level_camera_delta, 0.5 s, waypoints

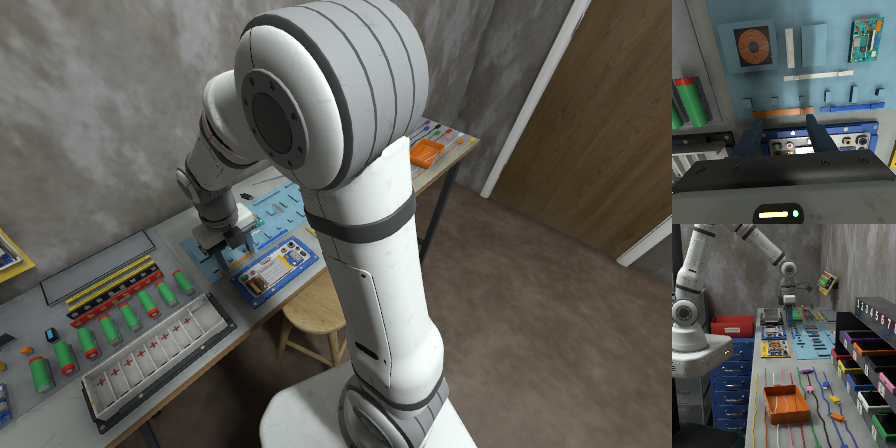R -226 524 389, -1 100 1, 70 0 71, 58. Camera 557, 0 73 68, 100 0 0

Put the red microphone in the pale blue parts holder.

R528491453510500511457
